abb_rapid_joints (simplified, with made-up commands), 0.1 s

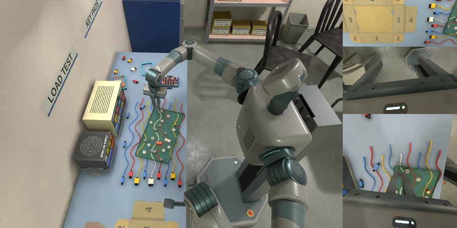R joints 74 61 -71 114 -96 97 -16, 537 -354 55, 1 0 -100, -93 37 -1, 16. L joints 115 65 -85 125 -65 106 -115, 430 337 273, 0 0 -100, 0 -100 0, 128. Torso joints 698. Base. Camera 512 476 1119, -5 -58 -81, -100 10 -1
T_ROB_R: MoveAbsJ [73.5,60.7,-71.4,114.4,-96.0,96.8,-16.4], v10, fine, tool0;
T_ROB_R: g_MoveTo 16.3;
T_ROB_L: MoveAbsJ [114.9,64.6,-84.6,125.2,-64.6,105.9,-115.2], v10, fine, tool0;
T_ROB_L: g_MoveTo 128.0;
Set_torso [697.6];
Set_base [0.0,0.0,0.0];

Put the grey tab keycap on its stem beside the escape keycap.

T_ROB_R: MoveAbsJ [73.1,67.8,-71.3,113.3,-94.6,95.3,-36.2], v300, fine, tool0;
T_ROB_R: g_MoveTo 13.0;
T_ROB_L: MoveAbsJ [114.7,64.7,-84.8,125.4,-64.9,105.7,-115.3], v10, fine, tool0;
Set_torso [700.1];
Set_base [0.2,-0.1,0.0];
